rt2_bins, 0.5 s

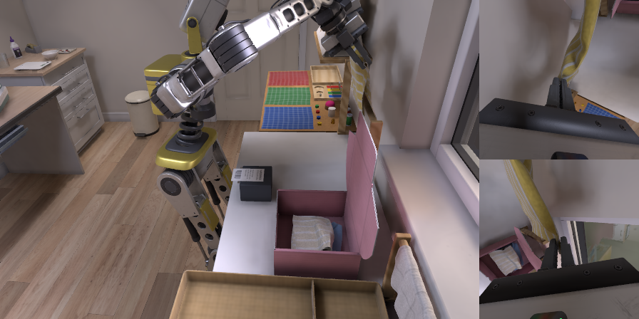R 554 -43 494, 63 10 -77, 76 12 64, 8. L 521 147 496, 49 8 -87, -86 -14 -50, 2. Base. Camera 534 -1022 810, -29 78 -55, 95 31 -6

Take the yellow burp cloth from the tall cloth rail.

0 91 139 135 128 133 112 243 104 140 134 130 111 112 255 128 128 128
